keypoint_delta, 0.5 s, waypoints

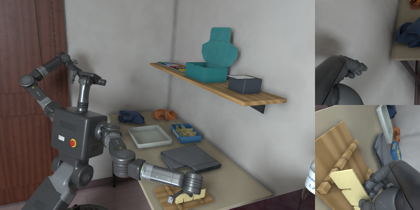R 185 697 852, 41 86 29, -43 -9 90, 0, tips 16 39 124, 23 54 125, 6 53 125, -10 40 63, -21 40 57. L -613 402 1758, 0 100 0, -51 0 -86, 96, tips 15 12 123, 21 -106 124, 4 -106 125, -13 -107 122, -28 -104 102. Base. Camera 1566, 2 31 95, 100 -5 0

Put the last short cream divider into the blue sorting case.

R500457501501499499501500499t501507498i499496499m500496498r500500495l500500496 L500500501500499498499501499 B500500500
